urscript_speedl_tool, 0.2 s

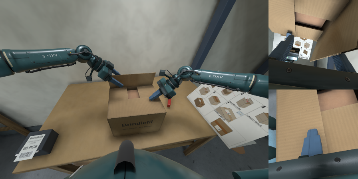R 100 372 353, -70 70 -10, -15 -1 99, 0. L -79 291 414, 67 73 12, -17 -1 99, 81. Base. Head -4 41. Camera 600, 0 66 75, 100 0 0

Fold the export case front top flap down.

speedl(in_tool([0.000, 0.000, 0.000, 0.00, 0.00, 0.00]), a=5) # right
rq_move(255) # right
speedl(in_tool([0.023, -0.103, 0.026, 0.00, 0.00, 0.00]), a=5) # left
rq_move(70) # left
set_base([0.000, 0.000, 0.00])
set_head([0.00, 0.00])
